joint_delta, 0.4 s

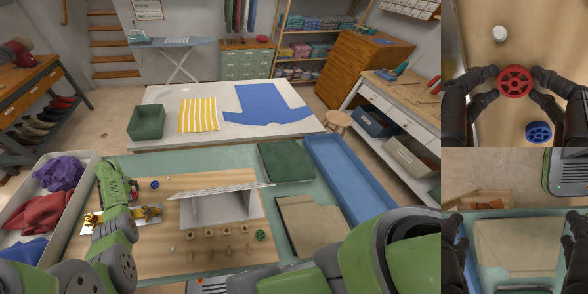R joints 85 -50 86 73 125 141 -50, 106 -496 186, 0 0 -100, 0 100 0, 126, tips 18 -74 147, 18 74 147, -18 74 147, -18 -74 147. L joints 27 21 15 52 146 107 -57, 520 423 24, 0 0 -100, 100 7 0, 40, tips 19 28 146, 18 -28 147, -18 -28 147, -18 28 147. Torso joints 827. Base. Camera 109 -7 850, 64 -7 -76, -10 -99 0

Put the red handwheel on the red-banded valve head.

Ri500500500m500500500r500500500 L500500500500500500500476t500493500i500507500m500507500r500493500 B500500500
